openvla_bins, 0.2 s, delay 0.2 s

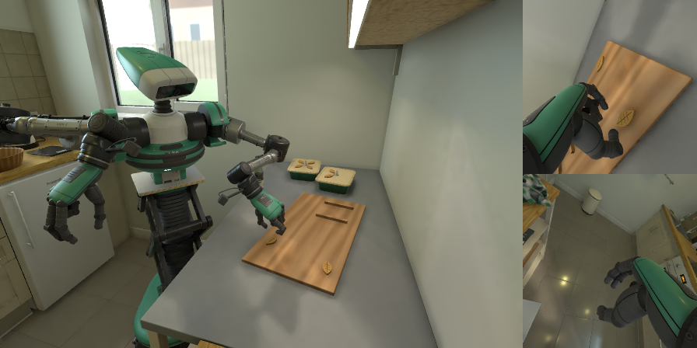R -373 118 556, 0 93 36, -51 31 -80, 40, tips 15 20 124, 24 74 125, 6 74 125, -10 40 66, -22 39 59. L 36 188 871, 19 81 56, -75 -24 61, 23, tips 17 -21 107, 17 -73 108, 6 -43 74, -10 -40 66, -21 -39 60. Base. Camera 540, 0 -93 -36

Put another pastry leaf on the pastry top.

128 128 128 128 128 128 105 128 128 128 128 128 128 128 128 128 128 128 128 128 128 128 127 139 132 128 128 128 43 128 123 128 128 132 128 128 128 128 128 128 128 128 128 128 128 128 128
